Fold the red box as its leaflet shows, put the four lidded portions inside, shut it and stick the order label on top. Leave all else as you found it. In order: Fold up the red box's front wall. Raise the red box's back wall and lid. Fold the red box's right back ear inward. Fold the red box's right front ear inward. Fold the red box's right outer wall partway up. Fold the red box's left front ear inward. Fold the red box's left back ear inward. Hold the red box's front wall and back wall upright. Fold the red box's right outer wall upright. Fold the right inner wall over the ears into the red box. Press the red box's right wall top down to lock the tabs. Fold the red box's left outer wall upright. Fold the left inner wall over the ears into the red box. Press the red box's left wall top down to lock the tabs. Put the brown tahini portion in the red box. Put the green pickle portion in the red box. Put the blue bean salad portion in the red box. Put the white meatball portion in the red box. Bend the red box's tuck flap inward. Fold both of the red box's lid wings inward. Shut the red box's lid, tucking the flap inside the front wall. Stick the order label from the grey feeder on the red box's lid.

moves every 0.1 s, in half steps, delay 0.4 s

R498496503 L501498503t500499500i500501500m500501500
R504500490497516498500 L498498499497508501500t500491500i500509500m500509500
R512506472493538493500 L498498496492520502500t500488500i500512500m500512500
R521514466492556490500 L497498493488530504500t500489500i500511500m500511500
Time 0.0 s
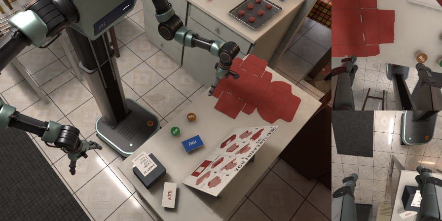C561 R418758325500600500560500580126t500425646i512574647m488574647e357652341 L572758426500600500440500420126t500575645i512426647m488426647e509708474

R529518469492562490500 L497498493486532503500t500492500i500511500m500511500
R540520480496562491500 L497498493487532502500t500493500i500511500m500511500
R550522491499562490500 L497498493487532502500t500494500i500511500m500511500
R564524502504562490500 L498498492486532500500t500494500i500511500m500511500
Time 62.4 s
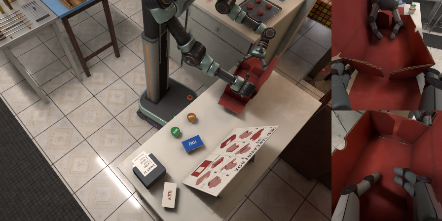C561 R620796449525576560596487476030t500476645i512523646m488524647e538727449 L634793478460556427412500548126t500582640i512417640m488422642e591735556

R435450476506534490500t500501500i500499500m500504500 Lt500498502i500497499m500503502
R431466478508546484500t500501500i500499500 Lt500499501i500497499m500501501
R429484482507554481500 Lt500495503i500503502m500503502
R425490484507560478500 Lt500495503m500502502
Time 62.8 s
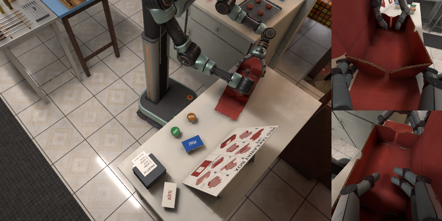C561 R615785448527576559595489471026t500476645i512522646m488517646e530732453 L634793478460556427412501548126t500581641i512422643m488425644e591735557

R427490485508560476500 Lm500501501
R429492486508560476500 Lt500497501
R429492486507562478500 Lt500497501
R429492486507562478500 Li500504502
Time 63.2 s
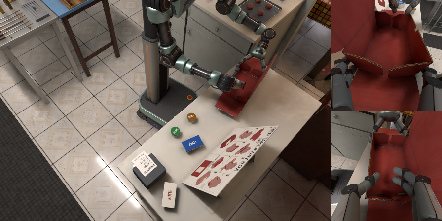C561 R602778443552570550580481443026t500478645i512521646m488520646e505741458 L634794478460556427412500548126t500582642i512417641m488425645e591735556

R429494482507560478500 Lm500500499
R430510466505550480500
R433528449502538485500
R441546433503520492500 Lt500498501m500499500
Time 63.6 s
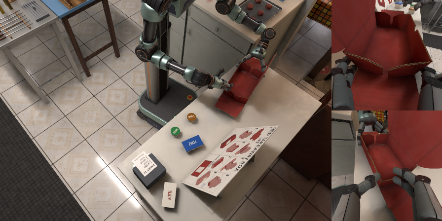C561 R588776439578558524545475414026t500478645i512521646m488521646e475739468 L634794478460556427412500548126t500581642i512418642m488424646e591735556

R451554427
R463556435498502499500 Li500505502
R473554453
R483554471
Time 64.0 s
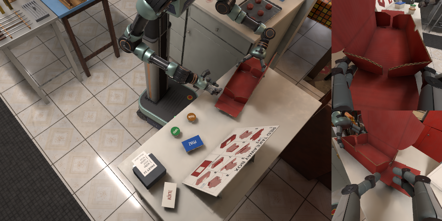C561 R574778432589546496509475404026t500478645i512521646m488521646e456731473 L634794478460556427412500548126t500580642i512418642m488424645e591735556

R492546483
R497528493
R499508497
hold
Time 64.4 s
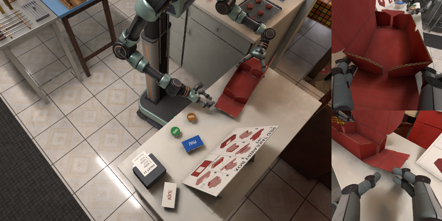C561 R566789418589545493505475403026t500478645i512521646m488521646e452730460 L634794477460556427412500548126t500581642i512418642m488423645e591735556

hold
R514502490500504500500
R528504477500506500500
R539502472
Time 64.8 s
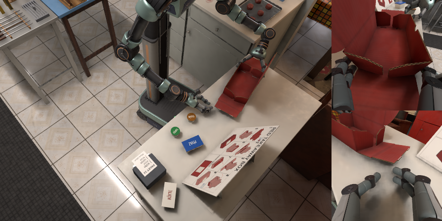C561 R565796415589545493505475403026t500478645i512521646m488521646e455731459 L634794478460556427412500548126t500581642i512418642m488423645e591735556

R539498475
R534484483
R526470493502502501500
R518458504507504497500
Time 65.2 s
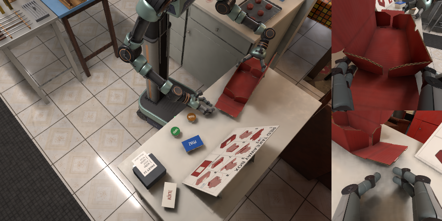C561 R569797412589545491503475403026t500478645i512521646m488521646e458733458 L634794478460556427412500548126t500581642i512418642m488423645e591735556

R514456516513506494500
R511464524522510490500
R514476527527512486500
R517488534527512486500
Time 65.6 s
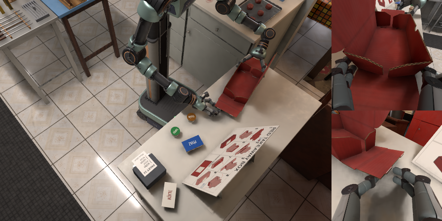C561 R576793409589545491502476403026t500478645i512521646m488521646e463735456 L634794478460556427412500548126t500581642i512418642m488423645e591735556

R521498539521510489500t500495500i500505500m500505500
R524508541507504497500t500494500
R523514538492498505500t500494500i500504500
R521510527481490512500t500495501
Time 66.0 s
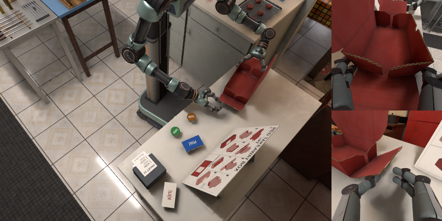C561 R579787414591540491494492401026t500478645i512521646m488521646e463735459 L634794478460556427412500548126t500582642i512417641m488423645e591735556

R516504517473486516500
R513500510470486519500
R513502510468486518500t500499500
R514500511468484518500t500504499i500497500m500497500
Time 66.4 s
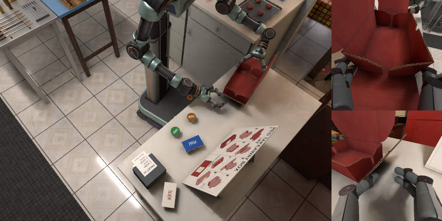C561 R584789422591540490492494400035t500473645i512525646m488525647e467737467 L634794478460556427412500548126t500582642i512417641m488423645e591735556

R514498511469484516500t500508498i500495499m500494499
R514490511469480509500t500510497i500493498m500492498
R514486511470476503500t500498501i500502500m500502500
R517484511469474500500t500494502i500504501
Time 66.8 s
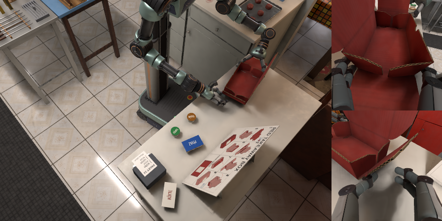C561 R586789424587549490504472404036t500472646i512526646m488526647e471738471 L634794478460556427412500548126t500582642i512417642m488423645e591735556

R517484511471474498500i500504501m500504501
R517486511472476496500t500495502
R514490511473480498500
R513492510476480497500t500497501
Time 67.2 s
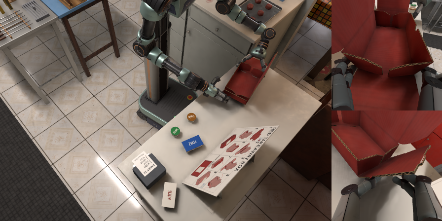C561 R590788426585552492521453414026t500478644i512522646m488521646e475739473 L634794478460556427412500548126t500581642i512417642m488423645e591735556

R511492509479482499500 L497498501500502500500
R506494506487488499500t500499500
R502496504
Rt500501499
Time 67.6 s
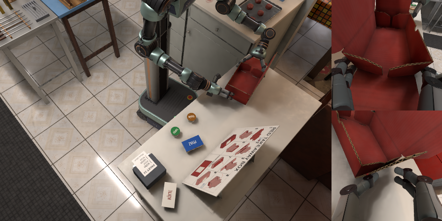C561 R593785428587549496533436430034t500473646i512525646m488524646e477739473 L634794478460556427412500548126t500581642i512417642m488423645e591735556

hold
R500498500498500499500t500502499
R502498504488494500500t500505499i500498500m500498500
R504496505477484500500t500509498i500494499m500494499
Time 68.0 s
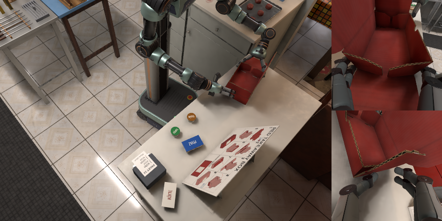C561 R594785429588548499537430439035t500472646i512525646m488524646e478739473 L634794478460556427412500548126t500581642i512417642m488423645e591735556

R506494506471480498500t500513497i500491498m500491498
R505496508468478499500t500498501i500501501m500500501
R505496508468478499500t500495502i500503501m500503501
R505496508468478499500
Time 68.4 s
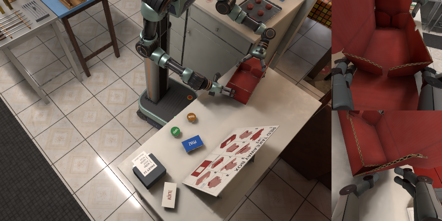C561 R595785429588548499539427444030t500476645i512524646m488523646e479739473 L634794478460556427412500548126t500581642i512417642m488423645e591735556

R506498509468480502500i500503501
R505498510467478501500t500499500
R506498509467478501500
R506500509468478502500
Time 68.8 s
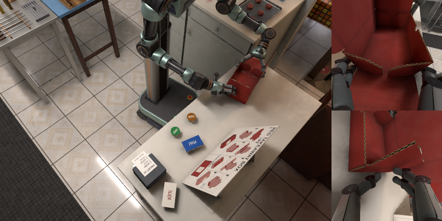C561 R596784430588547501545417469026t500478645i512522646m488521646e480740473 L634794478460556428413500549126t500581642i512418642m488423645e592735556

R508500510468478502500
R507500511467478503500i500503502
R507502511467478503500
R505502510467478503500i500503502
